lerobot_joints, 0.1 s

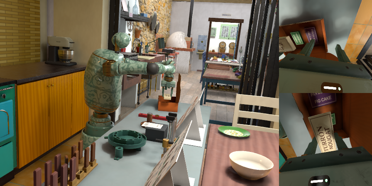R joints 109 16 -99 84 -114 101 -55, 543 -49 903, 0 0 -100, 100 1 0, 56. L joints 94 30 -72 91 130 -131 86, 552 148 930, 0 1 -100, 36 93 0, 70. Torso joints 231. Base. Camera 413 -2219 1372, -4 98 -21, 100 6 7
{"right_j1.pos": 109.4, "right_j2.pos": 16.2, "right_j3.pos": -98.8, "right_j4.pos": 84.3, "right_j5.pos": -114.2, "right_j6.pos": 101.2, "right_j7.pos": -54.7, "right_grip.pos": 51, "left_j1.pos": 93.8, "left_j2.pos": 29.6, "left_j3.pos": -71.7, "left_j4.pos": 90.7, "left_j5.pos": 130.1, "left_j6.pos": -131.5, "left_j7.pos": 85.6, "left_grip.pos": 64, "t1.pos": 231.4, "forward.pos": 0.0, "left.pos": 0.0, "turn_left.pos": 0.0}

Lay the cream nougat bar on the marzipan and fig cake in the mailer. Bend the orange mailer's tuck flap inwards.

{"right_j1.pos": 108.4, "right_j2.pos": 7.6, "right_j3.pos": -98.5, "right_j4.pos": 76.2, "right_j5.pos": -114.0, "right_j6.pos": 100.9, "right_j7.pos": -54.0, "right_grip.pos": 49, "left_j1.pos": 95.2, "left_j2.pos": 33.5, "left_j3.pos": -69.5, "left_j4.pos": 91.4, "left_j5.pos": 134.8, "left_j6.pos": -136.0, "left_j7.pos": 73.7, "left_grip.pos": 61, "t1.pos": 231.4, "forward.pos": 0.0, "left.pos": 0.0, "turn_left.pos": 0.0}
